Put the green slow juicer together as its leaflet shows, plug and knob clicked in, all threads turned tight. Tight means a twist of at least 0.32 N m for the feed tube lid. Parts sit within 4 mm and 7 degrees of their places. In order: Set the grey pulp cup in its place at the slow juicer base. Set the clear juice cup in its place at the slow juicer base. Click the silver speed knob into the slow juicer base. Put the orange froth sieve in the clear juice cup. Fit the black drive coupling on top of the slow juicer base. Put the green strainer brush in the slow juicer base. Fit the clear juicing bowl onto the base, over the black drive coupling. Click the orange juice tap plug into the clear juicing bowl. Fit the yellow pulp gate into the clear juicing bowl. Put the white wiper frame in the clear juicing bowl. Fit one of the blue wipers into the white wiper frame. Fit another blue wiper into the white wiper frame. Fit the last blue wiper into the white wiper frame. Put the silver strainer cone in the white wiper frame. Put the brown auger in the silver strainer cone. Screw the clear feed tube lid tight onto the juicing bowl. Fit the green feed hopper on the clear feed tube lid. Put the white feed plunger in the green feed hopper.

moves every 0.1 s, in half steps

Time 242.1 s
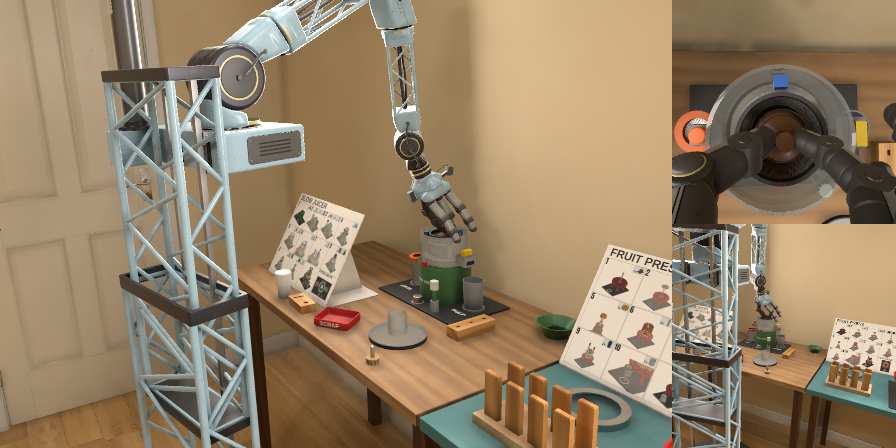C515 R576620689538592513543495410011t500482675i530594676m500516677r470594676e530445657

R498510500
R498510500
R500510500
hold
R498498500
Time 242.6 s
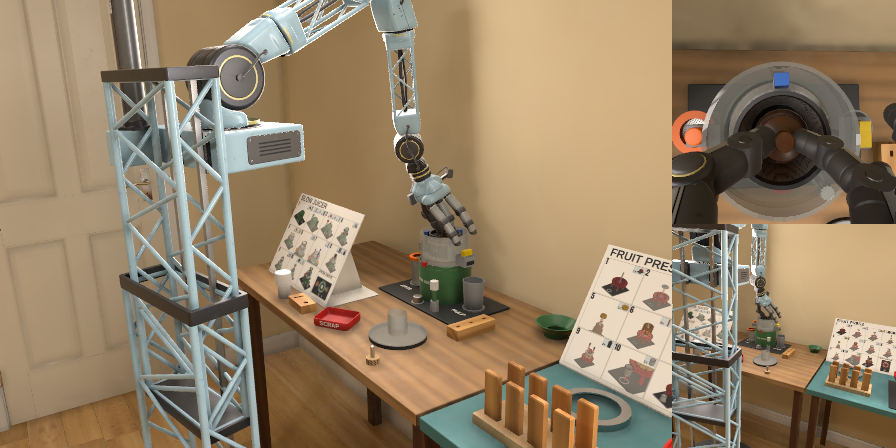C515 R576622689538592513543494410011t500482675i530594676m500516677r470594676e531447657

hold
hold
hold
hold
hold
R500500500t500512495m500481492
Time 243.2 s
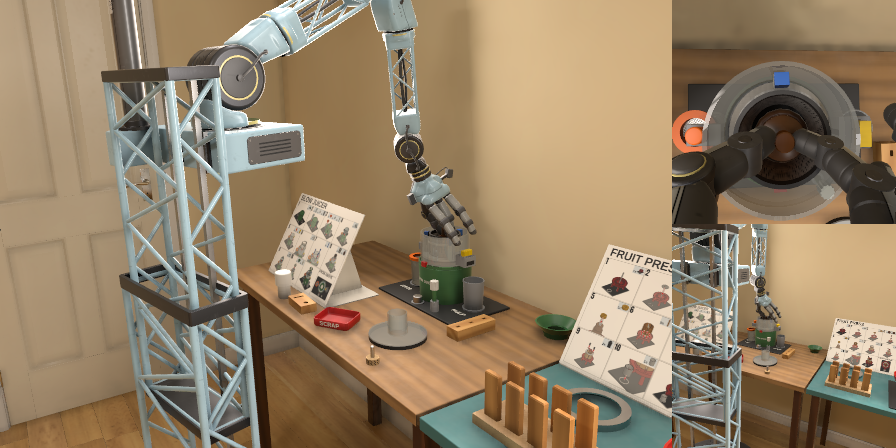C515 R576622689538592513543495410011t500482675i530594676m500516677r470594676e531447657

Rt500501500m500498500
Rt500499500m500501500
hold
Rt500499499m500500499
Rm500500499
Rt500496500i500502499m500504500r500502499
Rt500493500i500516492m500506500r500514493
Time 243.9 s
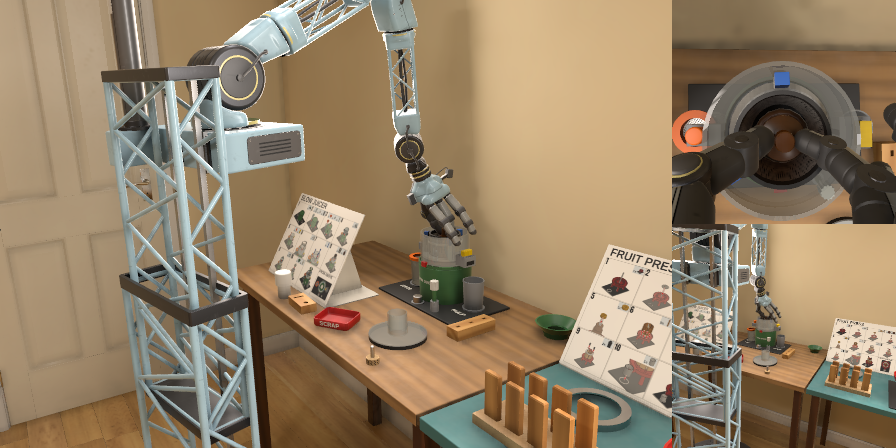C515 R576622689538592513543495410017t500479675i530594676m500519677r470595676e531447657

Ri500520489m500506500r500517491
Rt500496500m500503500r500521488
Ri500516489r500515490
Ri500511491r500513490
Ri500509493
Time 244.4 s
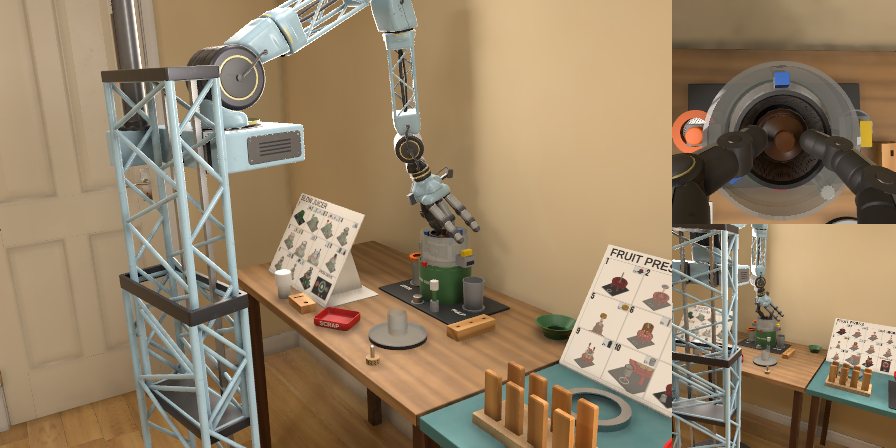C515 R576622689538592513543495410028t500473675i530620661m500525678r470619662e531447657

Ri500505496r500505495
Rr500503498
R500498500t500498500m500503500
R500482500t500494500m500506500
R497462495t500491500m500509500
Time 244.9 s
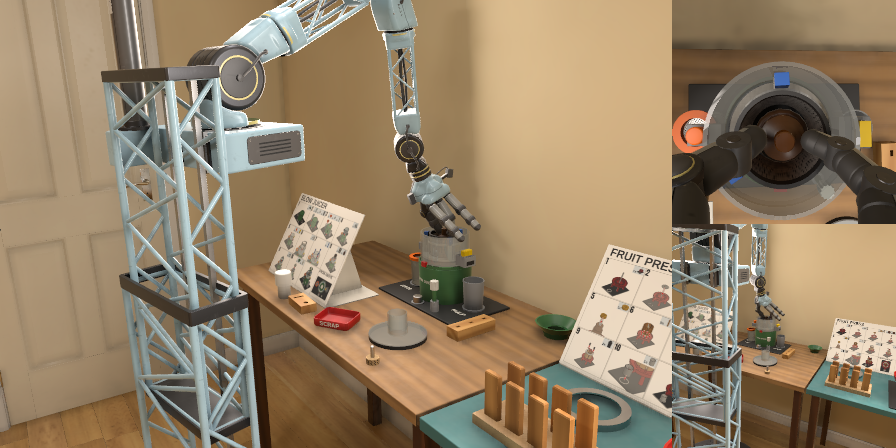C515 R576621689538592513543495410032t500472675i530625657m500527678r470625657e531446657

R481450470497490504500t500489500m500511500
R462456440497478508500t500488500m500512500
R449478413494464511500t500487500m500512500
R443500402493456515500t500488500m500511500
R439522399491446517500
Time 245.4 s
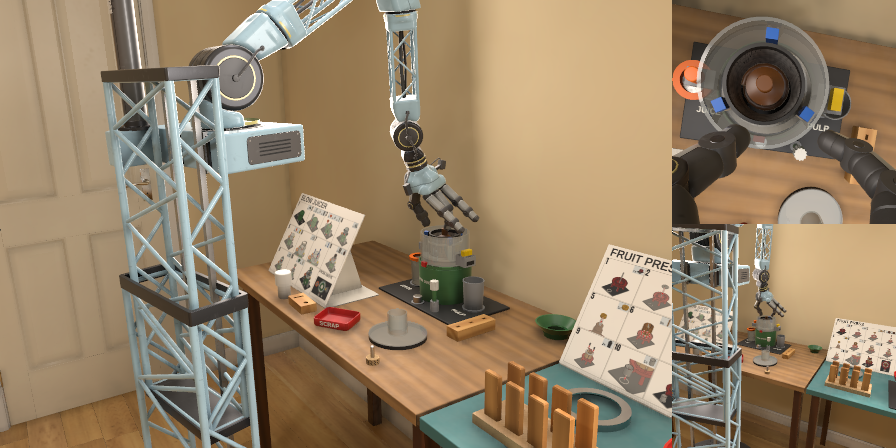C515 R567613674529594516562494421064t500456676i530625657m500543678r470625657e533435641

R435542399489440518500
R435558397485436518500m500502500
R437564399483434517500
R436566403481436513500
R436564403480440511500
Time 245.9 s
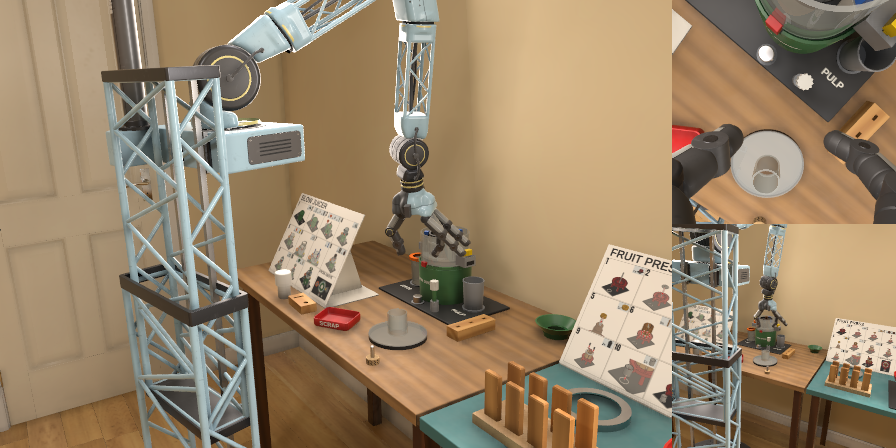C515 R550626650508599513594497466073t500451676i530625657m500547678r470625657e544443627

R438566403480446509500
R440566406482450507500
R446562417485460503500
R456554431489472502500
R470546454494484501500
